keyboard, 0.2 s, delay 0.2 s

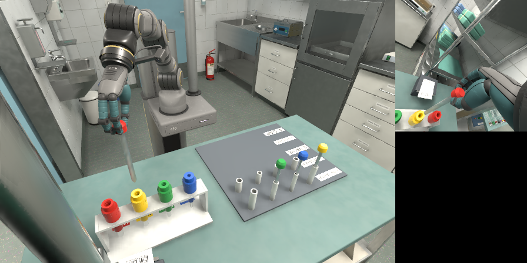R -160 229 350, -2 98 -18, -14 -19 -97, 19, tips 12 21 104, 18 53 106, 4 54 105. Base. Camera 595, -2 58 82, 100 3 0

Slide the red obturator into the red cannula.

> a5 f9 x15
